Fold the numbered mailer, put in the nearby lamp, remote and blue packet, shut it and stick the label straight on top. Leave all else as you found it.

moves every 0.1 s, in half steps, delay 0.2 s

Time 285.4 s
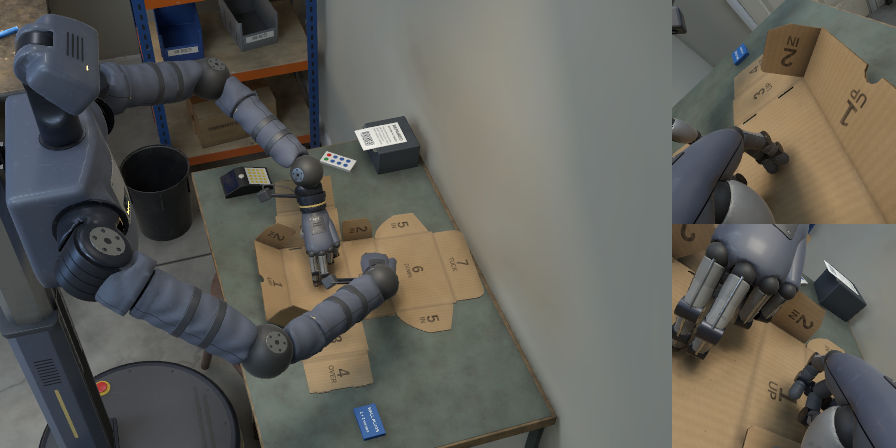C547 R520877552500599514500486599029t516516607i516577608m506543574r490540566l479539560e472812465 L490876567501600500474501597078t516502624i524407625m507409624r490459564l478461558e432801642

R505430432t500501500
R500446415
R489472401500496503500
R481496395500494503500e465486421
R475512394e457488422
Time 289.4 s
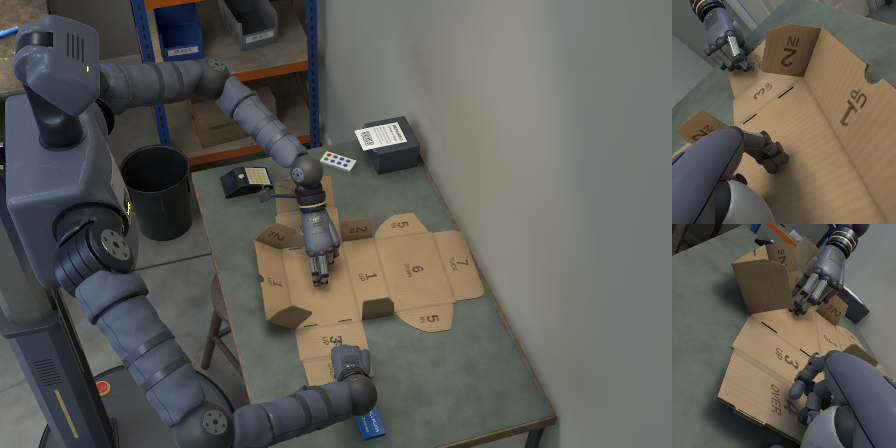C547 R504879497498597523491477597028t516517607i516577608m506543574r490540566l479539560e450807425 L490876567501600500474501597078t516502624i524407625m507410624r490459564l478461558e432802642

R501460516
R498442524
R496430537503500500500
R494426549506500500500
R492428559507500502500
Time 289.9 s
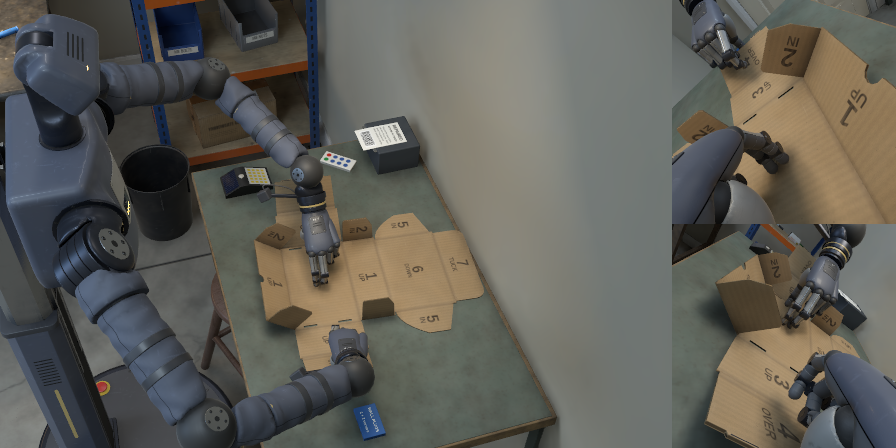C547 R503869503498597523491477597029t516516607i516577608m506543574r490540566l479539560e451803423 L490876567501600500474501597078t516502624i524407625m507410624r490459564l478461558e432802642

R491436566
R489444573504500502500e528488518
R487454583
R487462586
R487476586
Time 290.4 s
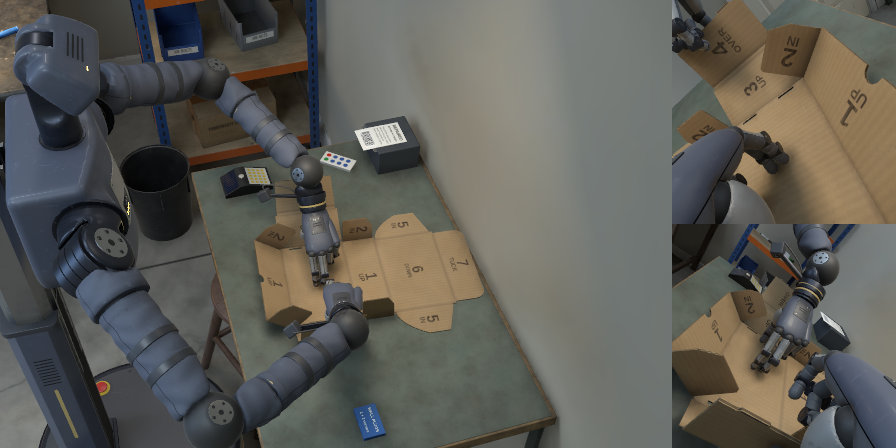C547 R500851520498596527491473596029t516516607i516577608m506543574r490540566l479539560e457800426 L490876567501600500474501597078t516502624i524407625m507410624r490459564l478461558e432802642

R489486576
R494494546
hold
hold
hold
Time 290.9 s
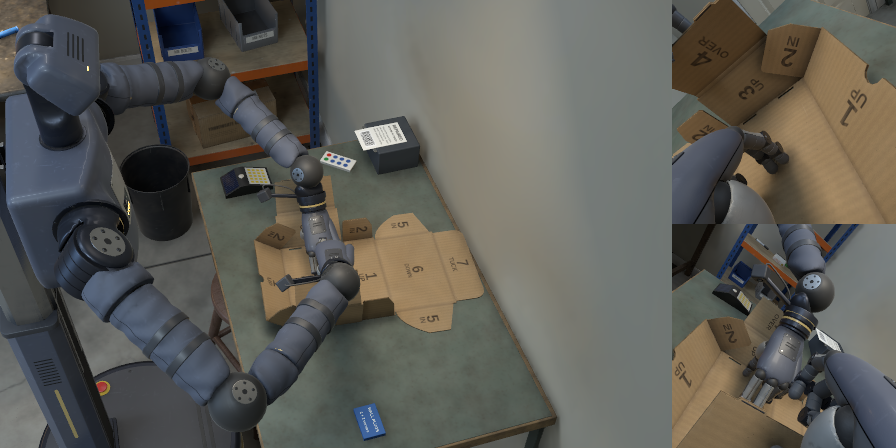C547 R497846538498596527491473596029t516516607i516577608m506543574r490540566l479539560e463801434 L490876567501600500474501597078t516502624i524407625m507409624r490459564l478461558e432802642

R509504475
R515502448497500500500t499500500
R518500431494500500500
R518496426492500500500e479472462
R520488424486500500500e483462464
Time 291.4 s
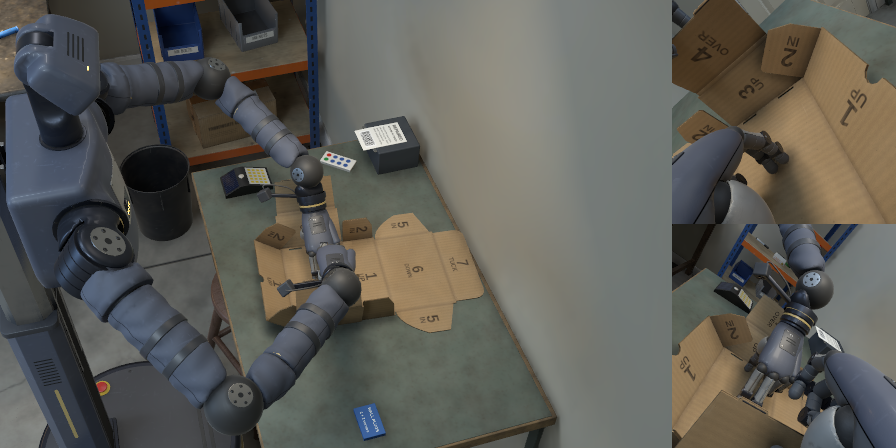C547 R498846530498596526491474596029t516516607i516577608m506543574r490540566l479539560e460799429 L490876567501600500474501597078t516502624i524407625m507409624r490459564l478461558e432802642

R516478435482500498500t501500500
R508472476477500499500
R501472516477500499500
R501482524486500500500
R502494511
